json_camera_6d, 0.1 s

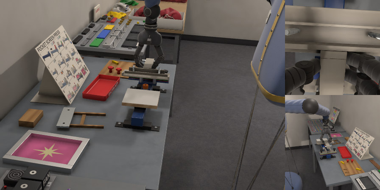R 26 -140 1809, -6 91 42, -99 -11 10, 33, tips 0 -28 176, 15 28 177, -15 28 178. Base. Camera 801, 5 -91 -42
{"arm": {"position": [0.026, -0.140, 1.809], "rotation": [-0.133, 0.406, -0.904, -0.989, -0.111, 0.096], "gripper": 0.033, "thumb": [0.000, -0.028, 0.176], "index": [0.015, 0.028, 0.177], "middle": [-0.015, 0.028, 0.178]}, "base": [0.000, 0.000, 0.000]}

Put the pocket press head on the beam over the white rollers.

{"arm": {"position": [0.025, -0.141, 1.807], "rotation": [-0.133, 0.406, -0.904, -0.989, -0.111, 0.095], "gripper": 0.019, "thumb": [0.000, 0.003, 0.162], "index": [0.015, 0.002, 0.168], "middle": [-0.015, 0.002, 0.169]}, "base": [0.000, 0.000, 0.000]}
